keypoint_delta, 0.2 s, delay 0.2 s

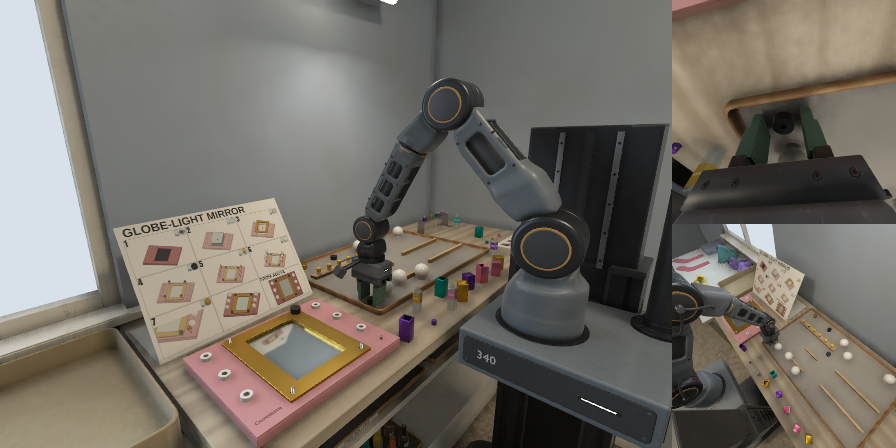R 80 425 858, 0 100 0, -69 0 72, 40. Base. Camera 450, -1 25 97, 100 3 0

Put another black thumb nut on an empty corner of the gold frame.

R500508500 B500500500
